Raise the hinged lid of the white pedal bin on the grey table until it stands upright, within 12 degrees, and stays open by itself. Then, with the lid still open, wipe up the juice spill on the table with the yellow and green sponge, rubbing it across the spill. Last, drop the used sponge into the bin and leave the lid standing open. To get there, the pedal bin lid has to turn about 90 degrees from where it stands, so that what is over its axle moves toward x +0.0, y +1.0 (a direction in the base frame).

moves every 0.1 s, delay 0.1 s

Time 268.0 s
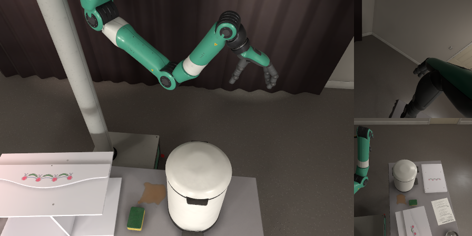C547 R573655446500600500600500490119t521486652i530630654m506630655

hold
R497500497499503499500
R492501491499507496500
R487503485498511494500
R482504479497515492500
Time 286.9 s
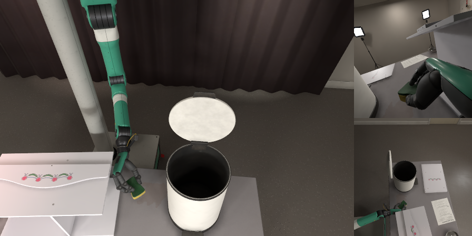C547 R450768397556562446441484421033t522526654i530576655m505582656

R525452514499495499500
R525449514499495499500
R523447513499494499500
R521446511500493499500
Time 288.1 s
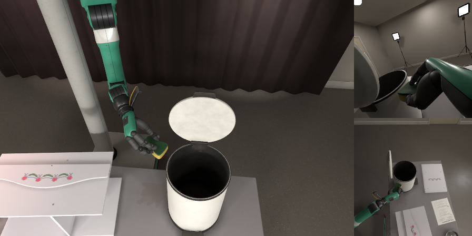C547 R477700403575558469477479405032t522526654i530576655m505582656

R534473463496479500500
R540487460496480499500
R543499460496481499500
R544509464497483498500
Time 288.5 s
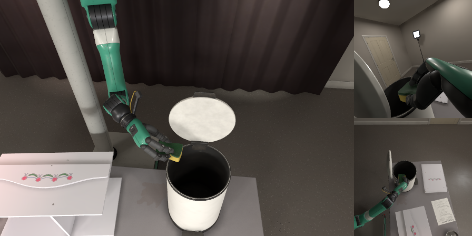C547 R496691387582557494512473405032t522526654i530576655m505582656

R542514469498486498500
R537516477498489499500
R530516484498491499500
R521513490499493498500
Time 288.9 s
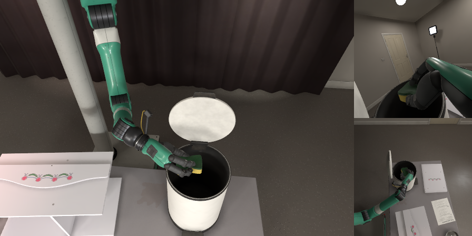C547 R511696378582556507529470409032t523526654i530576655m505582656

R514510494499496499500
R507506497500498500500
hold
hold
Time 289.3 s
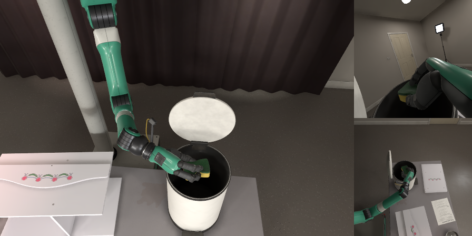C547 R517699376582555513534469411032t523526654i530576655m505582656

hold
Rt499506500
Rt499500500i500508501m501503499
Rt499489500i500523501m501516500
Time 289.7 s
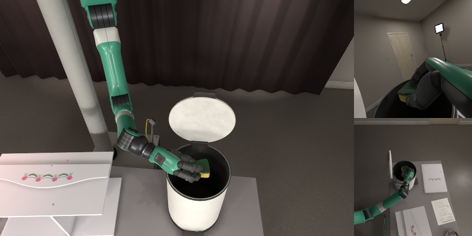C547 R516699376582555512534469411035t522525654i530578655m505584656

Rt499482499i499526500m501525498
Rt499483499i499526499m500521498
Rt500489499i500514498m500514498
Rt500496500m500505500
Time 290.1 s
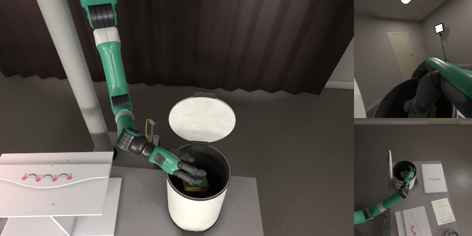C547 R516699376582555512534469411080t521507653i530607655m506609655

Ri500501500m500501500
R499499500m500499500
R494494498
R488488495
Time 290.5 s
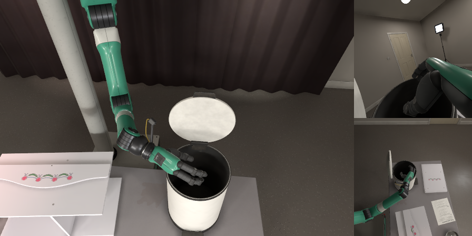C547 R516699376582555512534469411085t521505653i530610655m506611654

R481481492
R476476490
R471471489
R468468488
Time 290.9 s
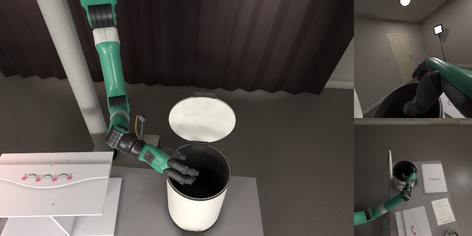C547 R507690372583555512534469411084t521505653i530610655m506610654

R468468487
R470470487
R474474490
R479479492
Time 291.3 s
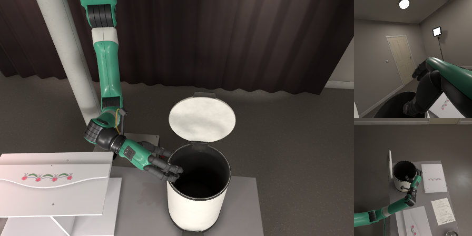C547 R491675366583555512534469411084t521505653i530610655m506610654

R485485494
R490490496
R495495498
hold
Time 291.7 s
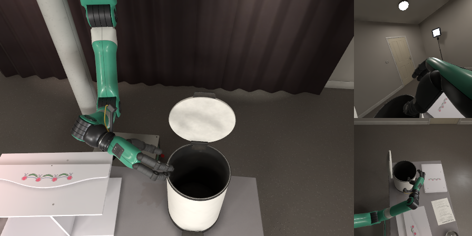C547 R487670364582555512534469411084t521505653i530610655m506610654

hold
hold
hold
hold
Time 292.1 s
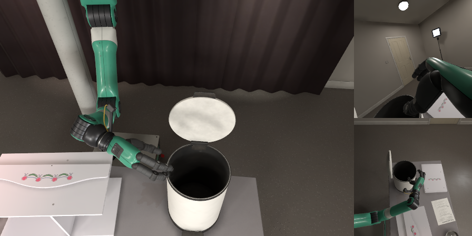C547 R487670364582555512534469411084t521505653i530610655m506610654

hold
hold
hold
hold
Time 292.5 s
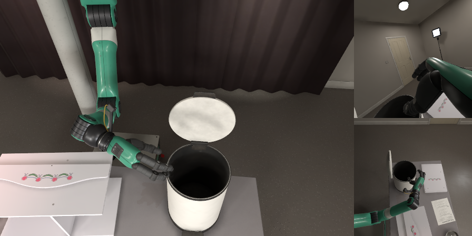C547 R487670364582555512534469411084t521505653i530610655m506610654

hold
hold
hold
hold
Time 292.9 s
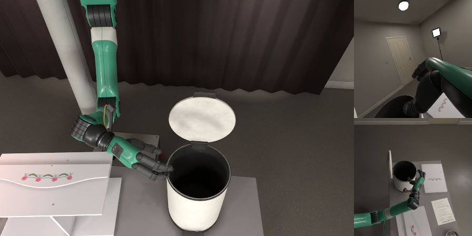C547 R487670364582555512534469411084t521505653i530610655m506610654

hold
hold
hold
hold
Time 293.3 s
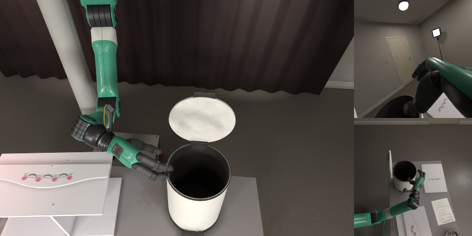C547 R487670364582555512534469411084t521505653i530610655m506610654

done
